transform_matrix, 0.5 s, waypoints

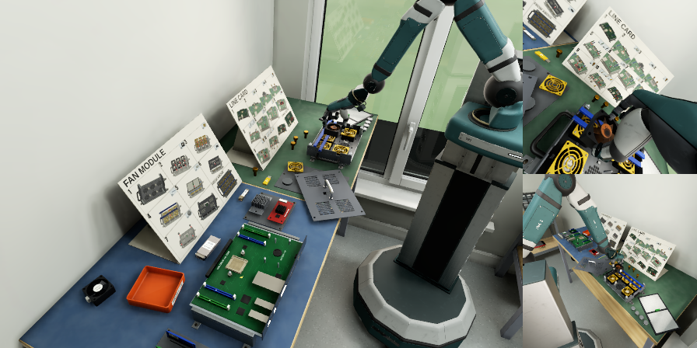R 182 -487 125, 0 -1 -100, 22 -97 1, 35, tips 15 13 124, 14 81 125, 6 45 63. Base. Camera 1272 111 832, -58 -53 -62, -67 74 0
matrix: 0.975 0.223 -0.003 0.182 0.223 -0.975 -0.014 -0.487 -0.006 0.013 -1.000 0.125; gripper: 0.035; thumb: 0.015 0.013 0.124; index: 0.014 0.081 0.125; middle: 0.006 0.045 0.063
base: 0.000 0.000 0.000

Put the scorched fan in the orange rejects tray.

matrix: 0.975 0.224 -0.002 0.182 0.224 -0.974 -0.014 -0.487 -0.005 0.013 -1.000 0.126; gripper: 0.020; thumb: 0.017 0.049 0.116; index: 0.019 0.045 0.116; middle: 0.006 0.045 0.062
base: 0.134 0.002 0.033
